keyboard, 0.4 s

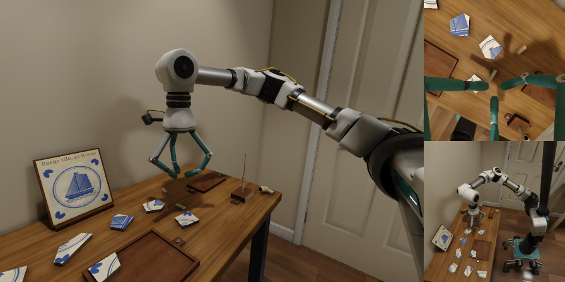R -79 238 472, 0 100 -1, 57 0 82, 23, tips 0 -17 167, 16 9 167, -16 9 167. Camera 313, 1 24 97, 100 -3 0

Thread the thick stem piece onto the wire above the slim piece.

> d1 f43 thumb 0 -2 2 index 1 0 2 middle -1 1 2
